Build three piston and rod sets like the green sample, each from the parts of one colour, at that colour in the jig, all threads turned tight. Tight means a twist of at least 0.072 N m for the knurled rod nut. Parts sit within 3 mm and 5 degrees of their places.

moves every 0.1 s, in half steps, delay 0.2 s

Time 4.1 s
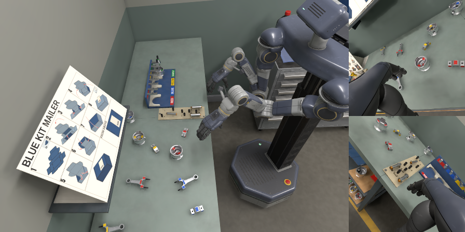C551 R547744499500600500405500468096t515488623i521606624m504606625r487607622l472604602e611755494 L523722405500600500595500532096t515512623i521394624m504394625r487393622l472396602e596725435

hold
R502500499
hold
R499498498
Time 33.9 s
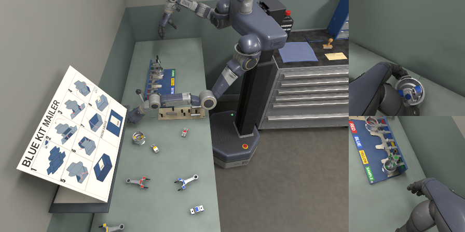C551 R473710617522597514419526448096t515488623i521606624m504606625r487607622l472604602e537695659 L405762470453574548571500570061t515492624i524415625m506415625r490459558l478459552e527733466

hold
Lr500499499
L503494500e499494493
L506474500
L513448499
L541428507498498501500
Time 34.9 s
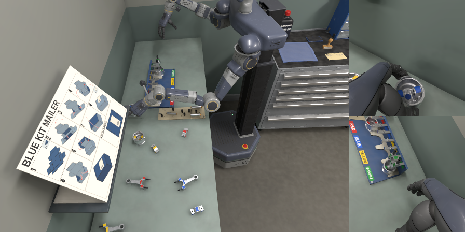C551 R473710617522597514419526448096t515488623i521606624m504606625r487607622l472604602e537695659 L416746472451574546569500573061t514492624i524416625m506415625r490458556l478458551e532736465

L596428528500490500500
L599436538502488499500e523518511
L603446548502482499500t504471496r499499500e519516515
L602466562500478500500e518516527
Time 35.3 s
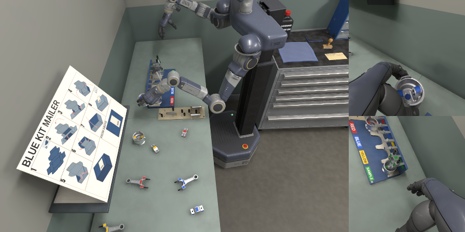C551 R473710617522597514419526448096t515488623i521606624m504606625r487607622l472604602e537695659 L437730477447574542563501578061t514492624i524416625m506415625r490458556l478458551e540743467

L597486575500474500500
L585510588502468499500
L570534595502466499500
L552554596500466500500
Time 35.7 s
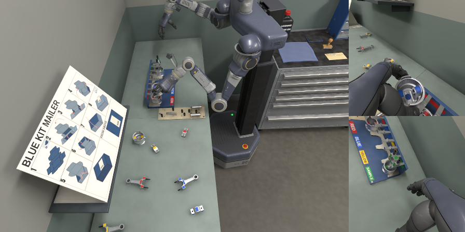C551 R473710617522597514419526448096t515488623i521606624m504606625r487607622l472604602e537695659 L457724491440574532547500588061t515492625i524416625m506415625r490457556l478458551e545747473

L538570595500466500500
L528580593500466500500
L518582588500468500500
L502578575500472500500e469484540
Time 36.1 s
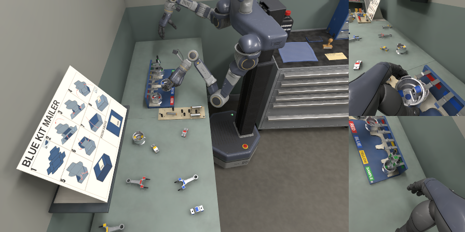C551 R473710617522597514419526448096t515488623i521606624m504606625r487607622l472604602e537695659 L467738511434574515522500597061t515492625i524416625m506415625r490457556l478458551e547749483

L486568560502478499500
L469548532502488499500
L464528510
L476512500
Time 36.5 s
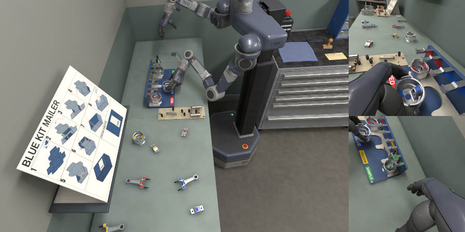C551 R473710617522597514419526447096t515488623i521606624m504606625r487607622l472604602e537695659 L466754526433574501503501600061t515492625i524416625m506415625r490457556l478458551e542746492

Lt502471495
hold
hold
L487502498
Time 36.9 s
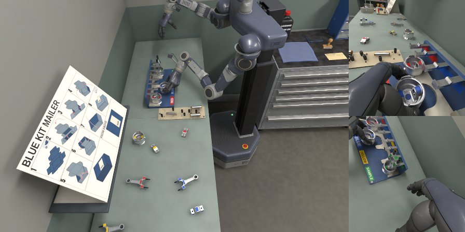C551 R473710617522597514419526447096t515488623i521606624m504606625r487607622l472604602e537695659 L461757527433574501502500600061t515492625i524416625m506415625r490457556l478458551e539744494

L472506498
L465506499502500499500
L466504501
L470502499
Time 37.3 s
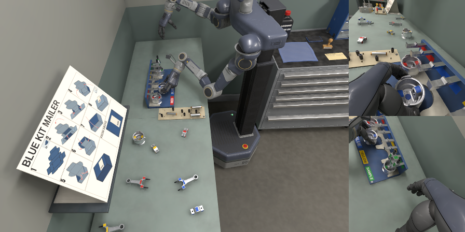C551 R473710617522597514419526448096t515488623i521606624m504606625r487607622l472604602e537695659 L457758527433574502503500600061t515492624i524416625m506415625r490457556l478458551e538744495

L475498498
L480500499
L486500499
L493500498
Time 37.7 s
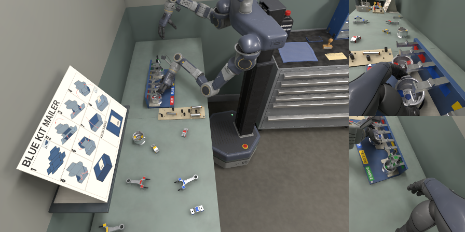C551 R473710617522597514419526447096t515488623i521606624m504606625r487607622l472604602e537695659 L450759527433574502503500600061t515492624i524416625m506415625r490457556l478458551e534741496

hold
hold
Lt501478498i499511499m500511498
Lt500492500i500504500m500504500
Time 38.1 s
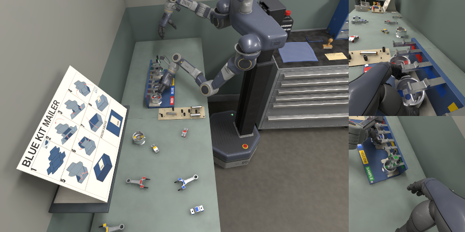C551 R473710617522597514419526447096t515488623i521606624m504606625r487607622l472604602e537695659 L448759527433574502503500600061t515492624i524416625m506415625r490457556l478458551e533740497

Lt500501500i500499500m500499500
Lt501502500i500498500m500498500
Lt501503500i500497500m500497500
Lt501503500i500496500m500496500
Lt500507500i500492500m500492500r500502503l500502504
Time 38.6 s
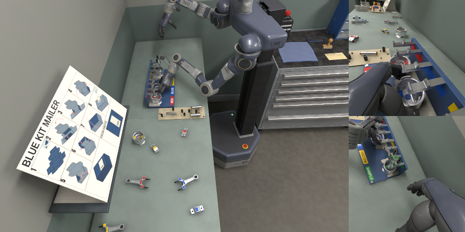C551 R473710617522597514419526447096t515488623i521606624m504606625r487607622l472604602e537695659 L448759527433574502503500600066t514495624i524414625m506413625r490457556l478458551e533740497

Lt500505500i500495500m500495500r501503504l500501503
Lt500503500r500501505l501502506
L503500497r500500503
Lm501498500r500500502l500500503
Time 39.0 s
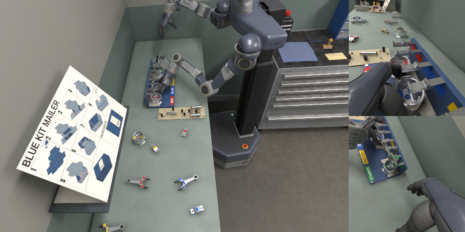C551 R473710617522597514419526448096t515488623i521606624m504606625r487607622l472604602e537695659 L448759527433574502503500600077t515500624i524407626m506408625r490459559l478460554e533740497

Lt500499500m501497500r500500502l500500502
Lr500500502
Lr500500502
Lm500497500r500500502l501500501
L506496498r500500502l501500501
L526488496m500496500
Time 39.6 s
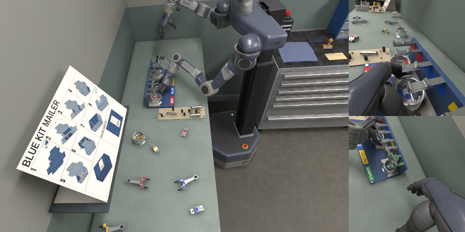C551 R473710617522597514419526447096t515488623i521606624m504606625r487607622l472604602e537695659 L449759527433574502503500600077t515500624i524407626m506408625r490459564l478461558e533740497

L549478495
L565472480m500499500
L567470458m500502500
L542478421500498500500r500501501
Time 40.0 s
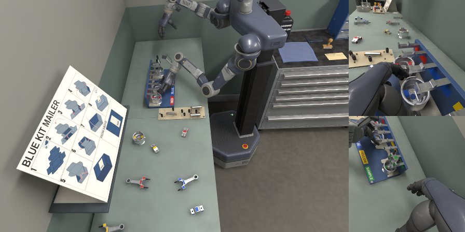C551 R473710617522597514419526447096t515488623i521606624m504606625r487607622l472604602e537695659 L454757527433574502503499600079t515500624i524407626m506404625r490459565l479461559e536742496

L516486391500496500500e543526446
L503490375e547522448
L501492374500496500500e551520458
L497490375
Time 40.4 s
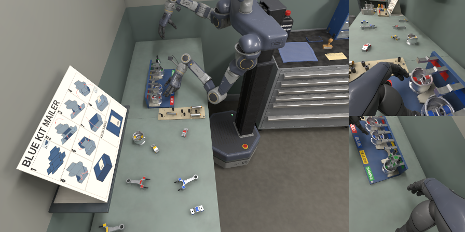C551 R473710617522597514419526447096t515488623i521606624m504606625r487607622l472604602e537695659 L463752511433574502502499600078t515500624i524407626m506406625r490460566l479461559e545748487

L488490377498496501500
L480490377498496501500
L471490379498496501500
L464492380
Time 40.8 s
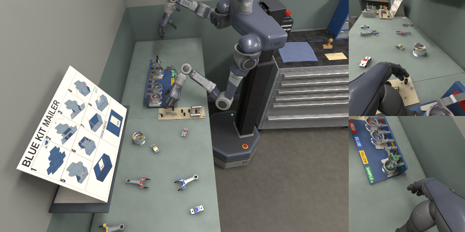C551 R473710617522597514419526447096t515488623i521606624m504606625r487607622l472604602e537695659 L461750484433575500500499600078t515500624i524407626m506406625r490460566l479461559e555752479

L458492382500496500500
L452490385500496500500e463482463
L448490386498496501500e458476457
L448492389
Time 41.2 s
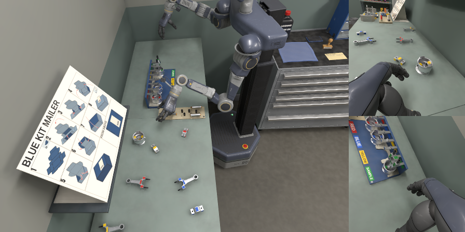C551 R473710617522597514419526448096t515488623i521606624m504606625r487607622l472604602e537695659 L453749457433575499497500600078t515500624i524407626m506406625r490460566l479461559e554751475

L447496397501496502500
L452510430
L460524466
L476520491
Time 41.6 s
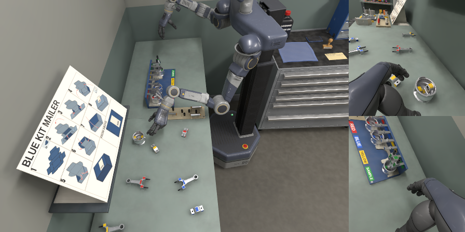C551 R473710617522597514419526448096t515488623i521606624m504606625r487607622l472604602e537695659 L441747433433574497495500600078t515500624i524407626m506406625r490460566l479461559e545745466

L493506501
L501498502
hold
L500502500
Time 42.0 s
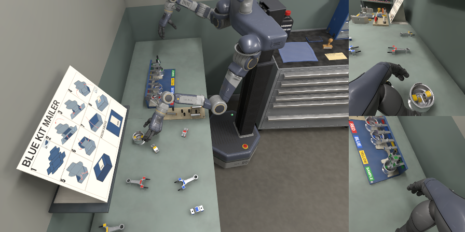C551 R473710617522597514419526448096t515488623i521606624m504606625r487607622l472604602e537695659 L435751429433574497495499600078t515500624i524407626m506406625r490460566l479461559e541743464

L489514499499500498500
L476526500
L467536499
L466540498
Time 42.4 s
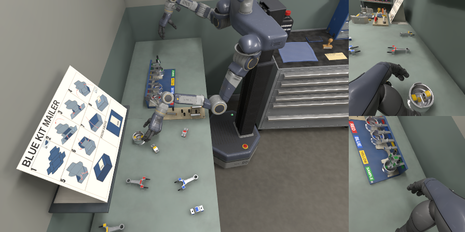C551 R473710617522597514419526448096t515488623i521606624m504606625r487607622l472604602e537695659 L434752429433575496494500600078t515500624i524407626m506406625r490460566l479461559e541742465

L472534498
L480524499
L490510498
L499502498
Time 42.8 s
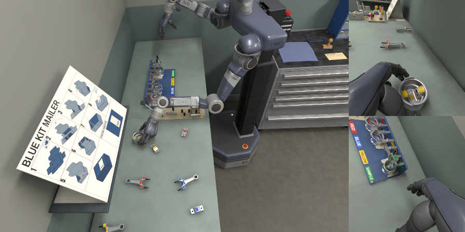C551 R473710617522597514419526448096t515488623i521606624m504606625r487607622l472604602e537695659 L428760429434575496495500600078t515500624i524407626m506406625r490460566l479461559e536740465

hold
hold
Lt500495500i500504500m500505500
hold
Lt500495500i500504500m500505500
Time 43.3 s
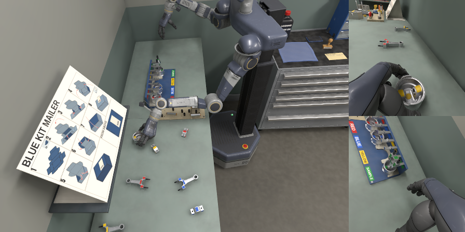C551 R473710617522597514419526448096t515488623i521606624m504606625r487607622l472604602e537695659 L425762429434575496494500600078t515500624i524407626m506406625r490460566l479461559e535739465

Lt500495500i500504500m500505500
Lt500495500i500504500m500505500
Lt500495500i500504500m500505500
Lt500499500i500500499m500501500
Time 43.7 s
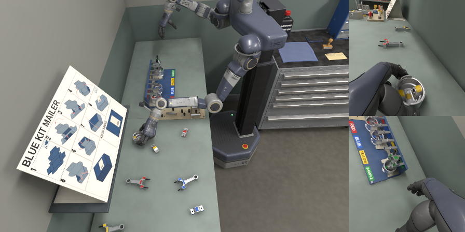C551 R473710617522597514419526448096t515488623i521606624m504606625r487607622l472604602e537695659 L425762429434575496494500600066t515494624i524413626m506413625r490460566l479461559e535739465

Lt501488500i500505500m500505499r500499498l500500499
Lt501476498i499510500m500510498r500500497l500500497
Lt502469496i499514500m500514498r500500497
Lm500514497r500500497
Lt502470495i499516499m500516497r500500497l501499498
Lr500500497l501499498
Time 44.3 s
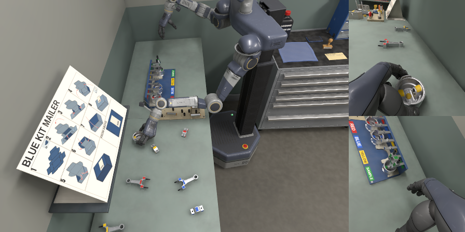C551 R473710617522597514419526448096t515488623i521606624m504606625r487607622l472604602e537695659 L425762429434575496494500600062t515491625i524414625m506414625r490460563l479461557e535739465

Lr500500497l501499498
Lr500500497l500500498
L504486502
L508462506r500499497l500500498
L525452529
L557462565498502501500
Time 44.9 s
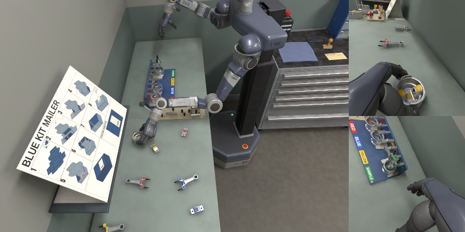C551 R473710617522597514419526448096t515488623i521606624m504606625r487607622l472604602e537695659 L426761429434575496494500600061t515491625i524414626m507414625r490460559l479460553e535739465

L578478589r499499499l500499499e555540526
L583484598500502500500e556536528
L583486598500502500500e553532531
L583488598500502500500r500498499l500499499
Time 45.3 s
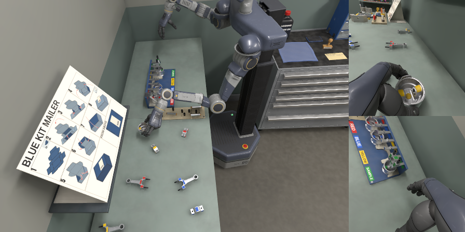C551 R473710617522597514419526448096t515488623i521606624m504606625r487607622l472604602e537695659 L436754441433574496495501600061t515491625i524414626m507414625r490459557l479459552e543745469

L581488596500502500500
L581488599500504500500
L577490603
L569492607
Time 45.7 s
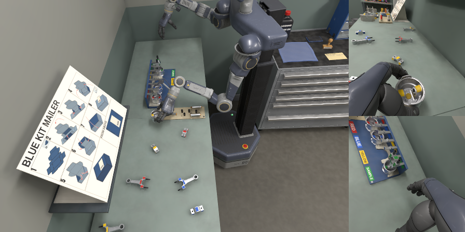C551 R473710617522597514419526447096t515488623i521606624m504606625r487607622l472604602e537695659 L453751462433574497497501600061t515491625i524414626m507414625r490457556l478458551e555751476

L558494612500502500500
L547496618502504499500
L534500621
L521502625501504502500
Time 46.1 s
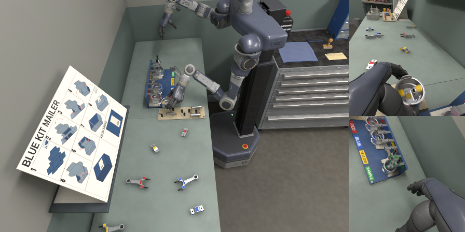C551 R473710617522597514419526448096t515488623i521606624m504606625r487607622l472604602e537695659 L468749486433574498499501600061t514491625i524414626m507414625r490457556l478458551e560753481

L510504627
L501506626500502500500e443476563
L494506624500504500500e463476585
L493506626e485476598
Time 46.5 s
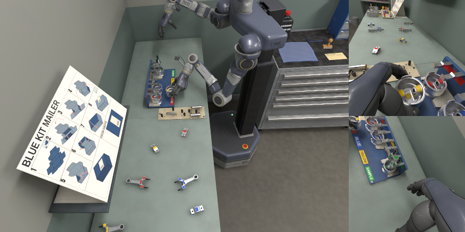C551 R473710617522597514419526447096t515488623i521606624m504606625r487607622l472604602e537695659 L473750513433574500501500600061t514491625i524414626m507414625r490457556l478458551e550750487

L486510618e492470597
L477514605500504500500e485464583
L467518574
L458520534t504470495
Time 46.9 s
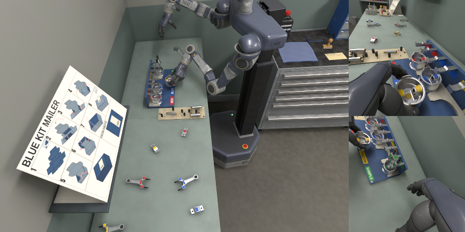C551 R473710617522597514419526447096t515488623i521606624m504606625r487607622l472604602e537695659 L471752537433574501502501600061t514491625i524414626m507414625r490457556l478458551e545744507

L463516506
L482506497
hold
hold
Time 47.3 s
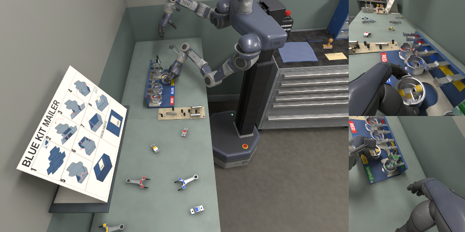C551 R473710617522597514419526448096t515488623i521606624m504606625r487607622l472604602e536695659 L464757551433574501503501600061t515491625i524414626m507414625r490457556l478458551e541738516

L503496497
L495500497
L479504497501502502500
L469504498
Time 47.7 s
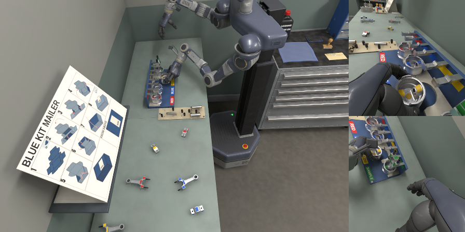C551 R473710617522597514419526447096t515488623i521606624m504606625r487607622l472604602e537695659 L462757551433574502504501600061t516491625i524414626m507414625r490457556l478458551e540738516

L468504496
L469502498
L473500500
L477498498
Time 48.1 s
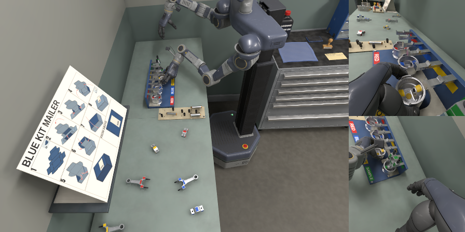C551 R473710617522597514419526447096t515488623i521606624m504606625r487607622l472604602e537695659 L456759551433574503504500600061t516491625i524414626m507414625r490457556l478458551e538736517

L485500498
L490500498
Lt501470495
L502498499500502500500
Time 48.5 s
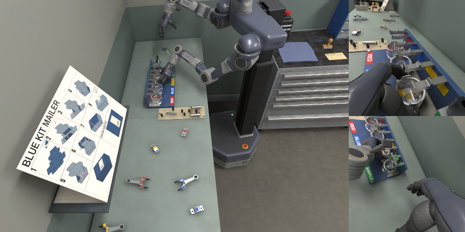C551 R473710617522597514419526448096t515488623i521606624m504606625r487607622l472604602e537695659 L450759551433574503504500600061t516491625i524414626m507414625r490457556l478458551e535733518

hold
hold
L503500497t501485499i499508500m500508499
Lt501500500i500500501m500501500
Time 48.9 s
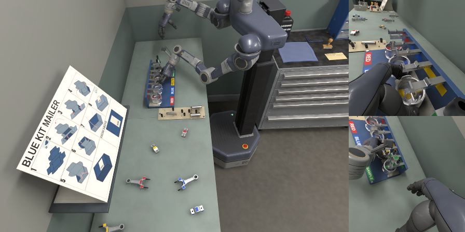C551 R473710617522597514419526447096t515488623i521606624m504606625r487607622l472604602e537695659 L450759551433574503505500600061t515491625i524414626m507414625r490457556l478458551e535733518

Lt500501500i500498500m500499500
Lt500502500i500497500m500497500
Lt500503500i500496500m500496500
Lt500508500i500493500m500493500r500501502l500501501
Lt500507500i500496500m500495500r500504504l501503503
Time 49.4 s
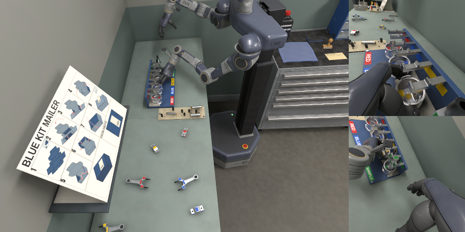C551 R473710617522597514419526447096t515488623i521606624m504606625r487607622l472604602e537695659 L450759551433574503505500600066t515493625i524412626m507413625r490457556l478458551e535733518

Lt500504500r500501505l500502504
Lr500501503l501502506
Lr500499505
Lm500498500l501500504
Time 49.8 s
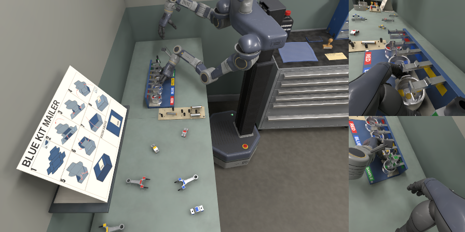C551 R473710617522597514419526448096t515488623i521606624m504606625r487607622l472604602e537695659 L450760551433574503505500600078t515500625i524407626m507408625r490460559l478460553e535733518

hold
Lr500500502l500500502
L509496498m500497500
L524490497
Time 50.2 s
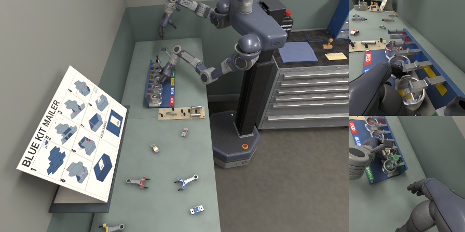C551 R473710617522597514419526447096t515488623i521606624m504606625r487607622l472604602e537695659 L450760551433574503505500600078t515500625i524407626m507408625r490459564l479461559e535733518

L540482497r500501501
L551476498m500501500
L551476498
L544480499
